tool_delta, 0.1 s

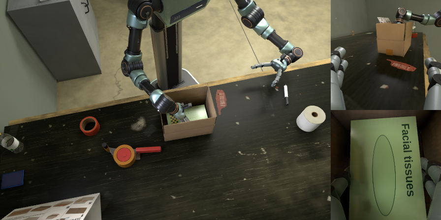R 66 1260 630, 55 83 10, 16 1 -99, 103, tips 0 -61 146, 12 59 147, -12 59 147. L 470 1176 830, -82 -2 -57, -57 9 82, 126, tips 0 76 145, 12 -74 147, -12 -74 147. Base. Camera 1318, -5 88 47, 100 5 0

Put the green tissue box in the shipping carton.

R500500500500500500485t500519501i500485501m500485501 L500500500t500500500i500500500m500500501
